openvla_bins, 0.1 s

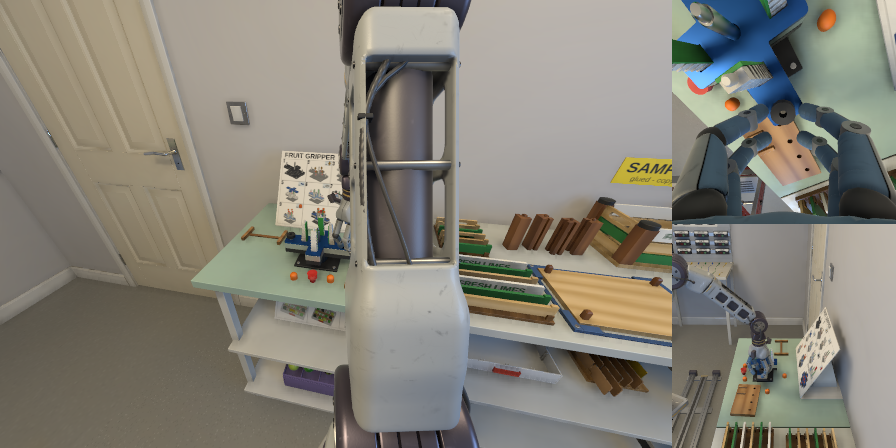R 46 55 725, 0 85 52, 66 -39 64, 33, tips 19 -24 146, 18 24 146, -18 23 146, -18 -23 146. Base. Head -52 31. Camera 511, 0 -86 -51

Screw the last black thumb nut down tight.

128 127 129 128 110 117 66 128 128 128 128 128 128 128 128 128 128 128 128 128 128 128 128 128
